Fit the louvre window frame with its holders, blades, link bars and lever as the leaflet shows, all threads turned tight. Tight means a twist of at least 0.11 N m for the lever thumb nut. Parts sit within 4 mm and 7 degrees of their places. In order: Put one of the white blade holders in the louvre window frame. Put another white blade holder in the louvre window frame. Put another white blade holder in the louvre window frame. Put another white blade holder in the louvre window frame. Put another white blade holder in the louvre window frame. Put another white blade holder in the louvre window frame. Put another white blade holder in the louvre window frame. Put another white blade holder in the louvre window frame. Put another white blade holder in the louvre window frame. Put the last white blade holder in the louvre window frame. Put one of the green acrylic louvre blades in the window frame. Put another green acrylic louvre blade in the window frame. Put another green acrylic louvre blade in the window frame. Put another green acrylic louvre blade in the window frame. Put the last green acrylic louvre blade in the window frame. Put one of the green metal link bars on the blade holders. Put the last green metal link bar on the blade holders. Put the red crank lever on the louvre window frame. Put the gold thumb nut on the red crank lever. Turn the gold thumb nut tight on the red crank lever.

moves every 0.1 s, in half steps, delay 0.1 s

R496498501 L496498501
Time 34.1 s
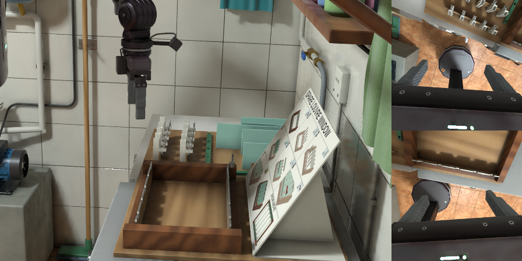C519 R473606589500600500523500403110e407521555 L459589695500600500523500403110e398513740

R496494501 L496496501
R496484501e505486505 L497486503e503488497
R497472503e505470505 L497472503e503474497
R497460503e505460505 L497460503e503464497
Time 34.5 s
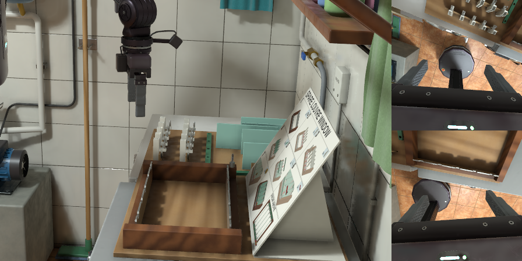C519 R473603589500600500523500403110e407520555 L459586695500600500523500403110e398511740

R496450501e504456505 L496452501e502460493
R498446501e504456505 L496448501e502458493
R498454501e505458505 L496454501e503460495
R496460501e505458505 L498460501e503462495
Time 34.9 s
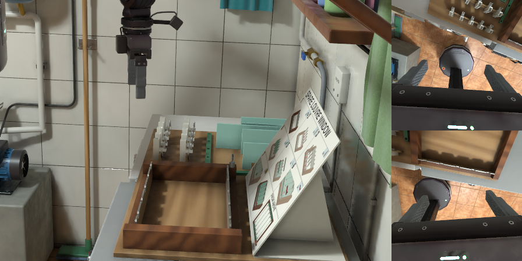C519 R473593589500600500523500403110e406511555 L459576695500600500523500403110e398502739

R496460501e505460505 L499462502e505462495
R497458503e505460505 L497460503e503462497
R497460503e505460505 L494460502e503462497
R496460501e505460505 L496460501e503462497
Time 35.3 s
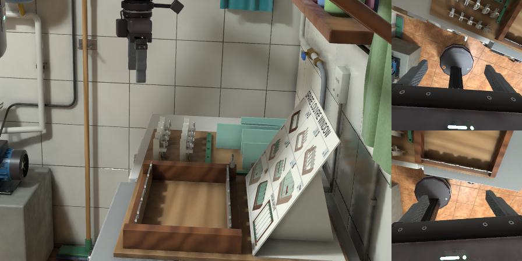C519 R473584589500600500523500403110e406502555 L459567695500600500523500403110e398493739

R496458501e505460505 L497458503e505462496
R496458501e505460505 L497460503e505462496
R497458503e505460505 L496460501e505462495
R497460503e505460505 L496460501e505462495
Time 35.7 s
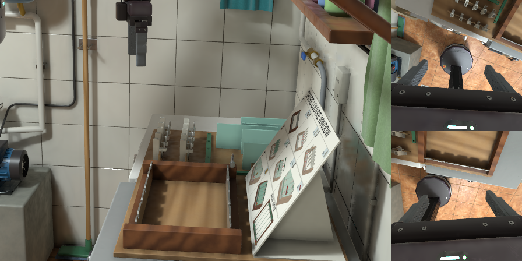C519 R472575589500600500523500403110e406493555 L459558695500600500523500403110e398484739

R496468501e507462504 L496466501e506464498
R496480501e509472502 L497480503e508474500
hold
hold
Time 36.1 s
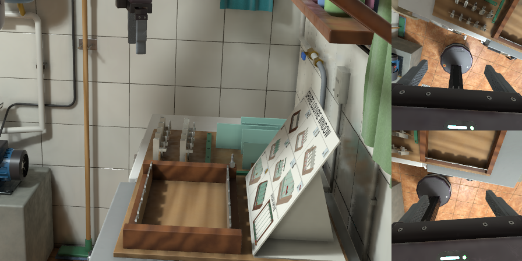C519 R472569589500600500523500403110e407485555 L459552695500600500523500403110e398477740

hold
hold
hold
R496496501
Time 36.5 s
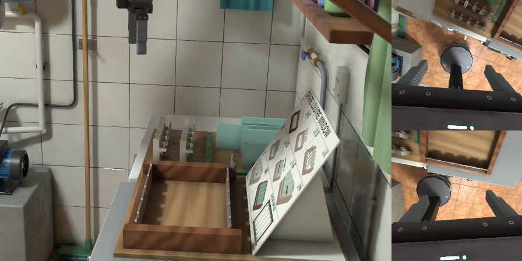C519 R473570589500600500523500403110e407485555 L460553695500600500523500403110e398477740

R496496499
R496498493500502500500
R494500487501504498500
R493500481503504497500
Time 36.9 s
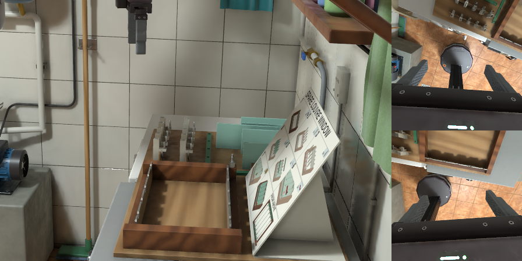C519 R473570588500600500522500402110e406485555 L459553695500600500523500403110e398477740

R489502476504506499500e487504489
R489504474504506499500e484504488
R486506473505508496500e483514482
R485510469506508498500e479520477
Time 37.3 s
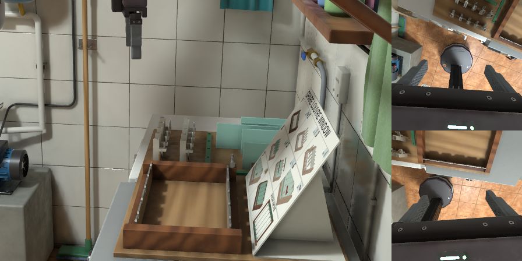C519 R471571582502600504518504402110e402487551 L459553695500600500523500403110e398477740

R483516469508508498500e479524477
R480522474510508499500e478530473
R478526479510506499500e478536473
R477532486512504499500e480540474
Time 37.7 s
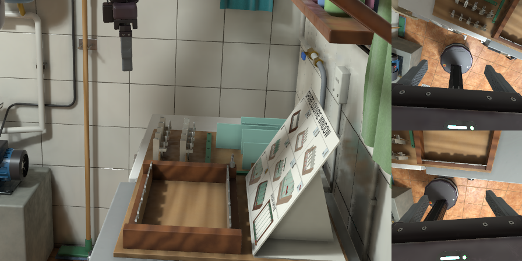C519 R468575576503599511512510401110e396494544 L459552695500600500523500403110e398477740

R476538496515504500500e482546474
R477542508515502502500e489554476
R477546521517498502500e494562479
R478550533517494502500e499566482
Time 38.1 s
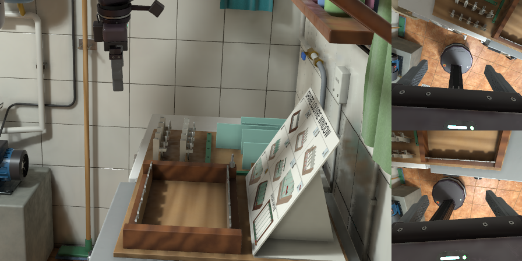C519 R464584575503597522510522403110e391504538 L459553695500600500523500403110e398477740

R480550547517490502500e506568486
R482548563517486502500e516568491
R485544575516484500500e524572496
R486538585516480500500e532572502
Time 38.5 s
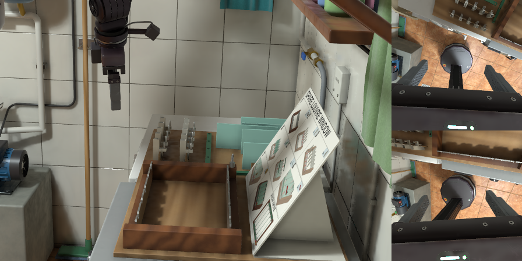C519 R460596587499594535518535408110e392518535 L459553695500600500523500403110e398477740

R487532595514474498500e541568507
R483528598512472497500e550560515
R484520600509470495500e556550522
R481516598507468496500e562538529
